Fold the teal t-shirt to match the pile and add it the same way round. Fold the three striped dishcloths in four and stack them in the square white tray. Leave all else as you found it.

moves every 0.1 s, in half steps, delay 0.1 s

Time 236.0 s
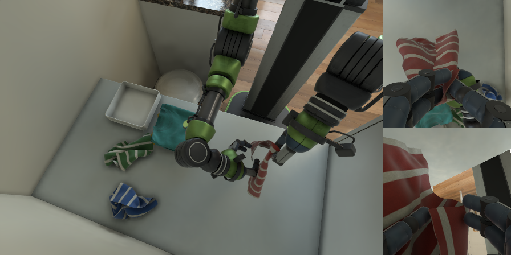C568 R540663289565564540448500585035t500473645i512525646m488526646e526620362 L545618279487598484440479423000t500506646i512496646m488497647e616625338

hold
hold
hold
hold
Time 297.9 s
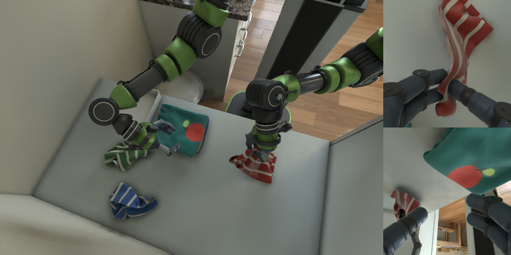C568 R478661303560577520459508591043t500469645i512530647m488530646e501613366 L545667294497600490529492405000t500508642i512492644m488491644e621628348

R569470448506496492500 L521446487492510502500
R573468444506496492500 L521446487492510502500
R577466443505496490500 L519444487492510502500
R577468443506496492500 L517442487492510504500
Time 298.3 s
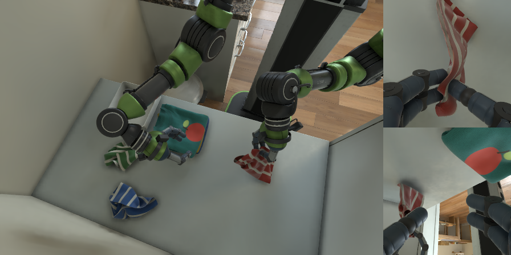C568 R487657296563574524458507590043t500469645i512530647m488530646e504612362 L548659292495599487524488404000t500508642i512492644m488491644e624628349

R575468444506496492500 L517442487492510504500
R569468448506496492500 L517442487492510504500
R565470452506498492500 L517444487492510502500
R556476459506498494500 L515444487492510502500
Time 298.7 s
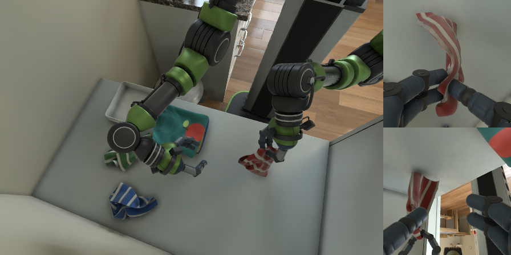C568 R499652287566570528456506590043t500469645i512530647m488530646e507610356 L550650290492598483519485403000t500508642i512492644m488491644e625629349

R548480465504498494500 L513444489492510502500
R535484476 L509448489492510502500
R523488485 L508456492494508502500
R514492493 L506466494494506502500
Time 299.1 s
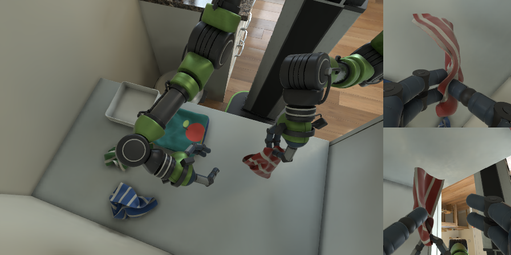C568 R506649281568567530455505589043t500469645i512530647m488530646e508608352 L552642287490597480514481403000t500508642i512492644m488491644e626629349

L506476498
L504486500
hold
hold
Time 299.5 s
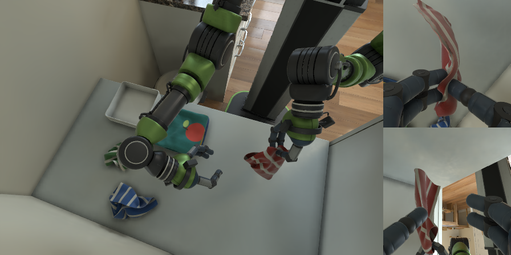C568 R508648280568567530455505589043t500469645i512530647m488530646e509608352 L553637286489597478512479403000t500508642i512492644m488491644e625629349

hold
hold
hold
hold
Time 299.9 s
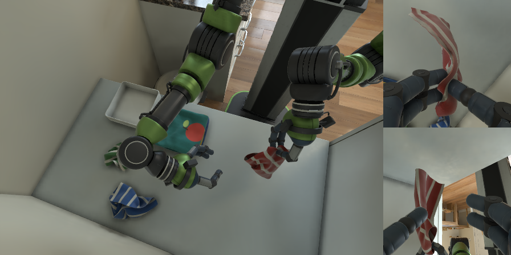C568 R508648280568567530455506589043t500469645i512530647m488530646e509608352 L553637286489597478512479403000t500508642i512492644m488491644e625629348

hold
hold
hold
hold
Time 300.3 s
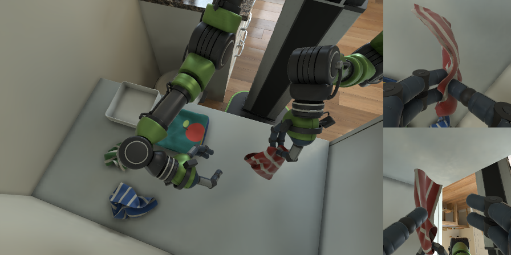C568 R508648280568567530455506589043t500469645i512530647m488530646e509608352 L553637286489597478512479403000t500508642i512492644m488491644e625629348

hold
hold
hold
hold
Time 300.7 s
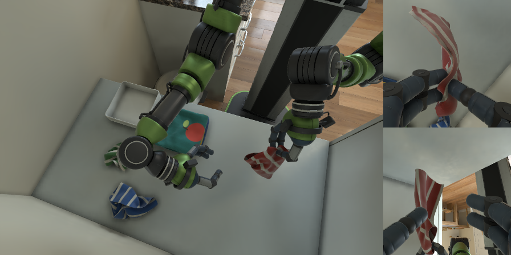C568 R508648280568567530455505589043t500469645i512530647m488530646e509608352 L553637286489597478512479403000t500508642i512492644m488491644e625629348

hold
hold
hold
hold
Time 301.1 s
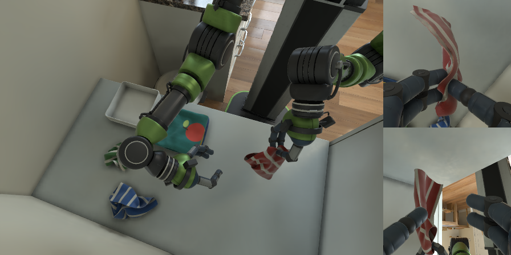C568 R508648280568567530455506589043t500469645i512530647m488530646e509608352 L553637286489597478512479403000t500508642i512492644m488491644e625629348

hold
R510496501502504502500t500501500
R520492503502508502500t500504499i500497499m500498500
R534486504502516504500t500501500i500499500m500501500
R547480507502520504500m500500501
